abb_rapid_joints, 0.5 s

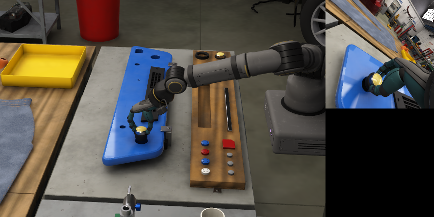R joints -68 64 -66 85 47 36 22, 585 179 71, 0 0 -100, 94 -35 0, 33, tips 13 16 104, 18 61 105, 3 62 106. Torso joints 526. Base. Camera 453 1587 969, 4 -86 -50, -100 -6 2
MoveAbsJ [-67.7,64.0,-66.4,85.3,47.2,35.5,21.5], vmax, fine, tool0;
g_MoveTo 32.6;
Set_thumb [12.8,16.4,104.3];
Set_index [17.5,61.0,105.2];
Set_middle [3.1,62.3,105.6];
Set_torso [525.6];
Set_base [0.0,0.0,0.0];

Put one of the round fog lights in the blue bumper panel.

MoveAbsJ [-67.5,66.9,-65.6,85.3,50.3,33.9,20.9], vmax, fine, tool0;
g_MoveTo 17.8;
Set_thumb [13.7,28.8,101.6];
Set_index [17.7,53.8,103.3];
Set_middle [3.2,56.6,104.3];
Set_torso [526.8];
Set_base [0.1,0.1,0.0];
